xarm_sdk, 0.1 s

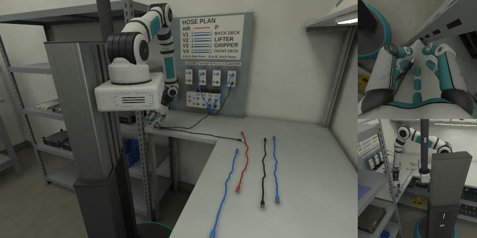R 63 469 43, -52 10 -85, 45 88 -17, 44, tips 0 -30 147, 29 -9 147, 18 24 147, -17 24 147, -28 -9 147. Base. Camera 224 -713 530, 1 93 -37, 100 -2 -2
arm.set_servo_cartesian([62.7, 469.0, 43.1, -168.6, -30.1, 147.0])
arm.set_gripper_position(234)
arm.move_thumb(0.0, -30.1, 146.8)
arm.move_index(28.6, -9.3, 146.7)
arm.move_middle(17.6, 24.3, 146.9)
arm.move_ring(-17.2, 23.8, 146.8)
arm.move_little(-28.1, -9.5, 147.0)
base.move(0.0, 0.0, 0.0)

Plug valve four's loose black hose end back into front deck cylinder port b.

arm.set_servo_cartesian([63.1, 469.2, 33.3, -168.7, -30.2, 147.0])
arm.set_gripper_position(212)
arm.move_thumb(0.0, -28.1, 146.3)
arm.move_index(26.6, -8.3, 146.2)
arm.move_middle(15.6, 22.3, 146.4)
arm.move_ring(-16.2, 21.8, 146.3)
arm.move_little(-25.1, -8.5, 146.5)
base.move(0.1, 0.1, 0.0)
